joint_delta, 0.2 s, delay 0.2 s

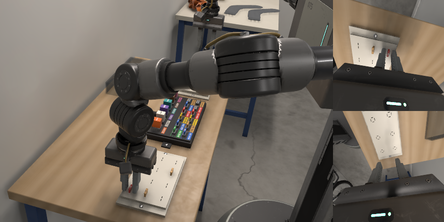R joints 123 53 -122 136 -73 10 95, 384 -338 152, 0 0 -100, 96 -27 0, 38. L joints 98 30 -124 75 -62 14 32, 608 327 30, 0 0 -100, 96 -26 0, 16. Torso joints 713. Camera 551 938 639, -2 -85 -53, -100 -1 7

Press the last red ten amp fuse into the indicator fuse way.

L500500500500500500500484
